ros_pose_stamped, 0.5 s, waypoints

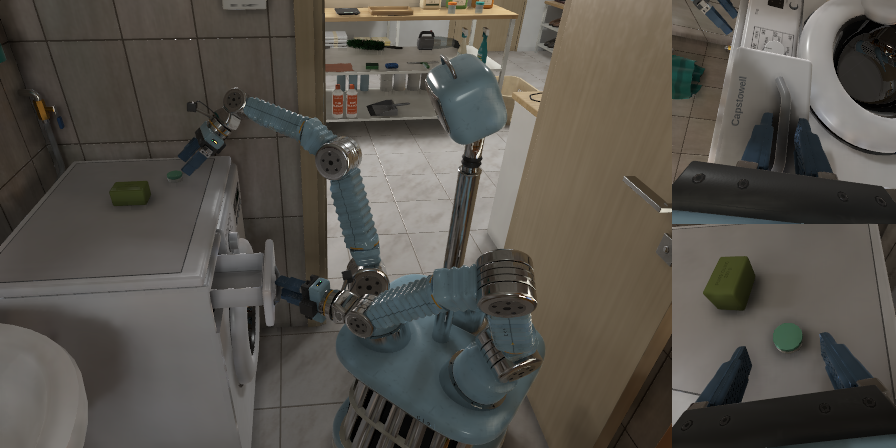R 249 -706 898, 66 -37 -66, -48 -88 0, 81. L 315 -271 729, 16 -98 -8, -1 8 -100, 28. Camera 883 365 1469, -64 -53 -55, -64 77 0
right_pose: {position: {x: 0.2489, y: -0.7062, z: 0.8983}, orientation: {x: 0.881, y: -0.227, z: 0.401, w: 0.104}}
right_gripper: {position: 0.0810}
left_pose: {position: {x: 0.3146, y: -0.2715, z: 0.7288}, orientation: {x: -0.059, y: 0.734, z: -0.674, w: 0.055}}
left_gripper: {position: 0.0277}

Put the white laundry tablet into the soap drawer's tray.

right_pose: {position: {x: 0.2488, y: -0.7061, z: 0.8984}, orientation: {x: 0.881, y: -0.227, z: 0.401, w: 0.104}}
left_pose: {position: {x: 0.3304, y: -0.1958, z: 0.7483}, orientation: {x: -0.065, y: 0.791, z: -0.606, w: 0.048}}
left_gripper: {position: 0.0397}
